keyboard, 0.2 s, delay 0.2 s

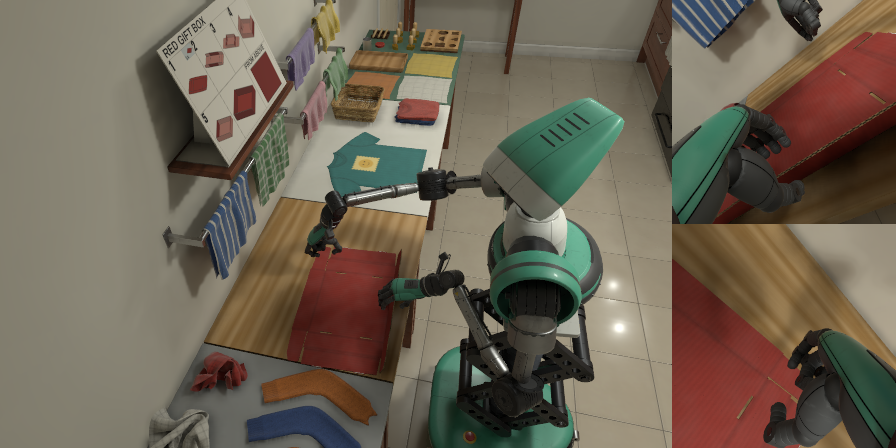R -98 1218 1153, 30 95 -2, -95 30 11, 27, tips 16 18 106, 16 76 108, 6 44 74, -10 40 66, -21 39 60. L 106 1241 970, -30 95 6, 93 31 -20, 42, tips 15 -18 125, 21 -75 125, 4 -75 125, -12 -76 122, -28 -78 109. Base. Camera 1303, -4 68 73, 100 6 0

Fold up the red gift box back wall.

R> a2 s1 L> a3 f9 w1
